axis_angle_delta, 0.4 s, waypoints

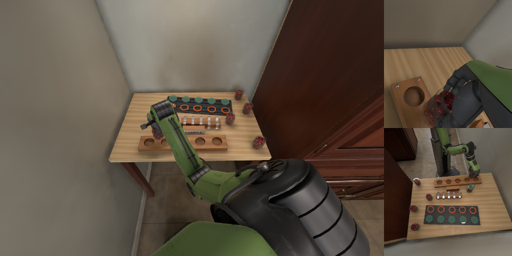R 587 -155 143, 0 0 -100, 100 0 0, 50, tips 14 13 125, 23 78 126, 6 78 126, -10 43 55. Base. Camera 114 -44 698, 52 -36 -77, -57 -82 0

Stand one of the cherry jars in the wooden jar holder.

position: 3.3 7.3 -2.6; rotation: 0.03 -0.01 1.00 12.5; gripper: 3.4; thumb: 0.2 1.7 -0.2; index: -0.1 -0.7 -0.1; middle: 0.1 -1.0 -0.3; ring: 0.0 0.0 0.0
base: 0.0 0.0 0.0
